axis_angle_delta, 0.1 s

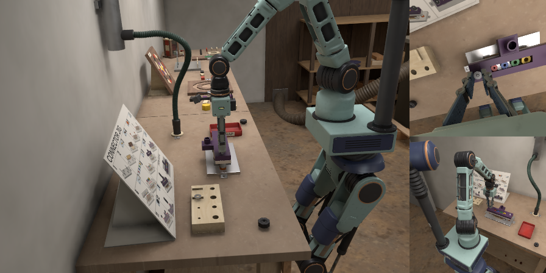R 445 68 969, 0 0 -100, -1 -100 0, 21. Base. Camera 515 1208 1503, -1 -92 -40, -100 3 -5

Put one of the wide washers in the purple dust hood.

position: 0.0 0.0 -0.5; rotation: 0.14 -0.92 -0.36 0.1; gripper: 1.8
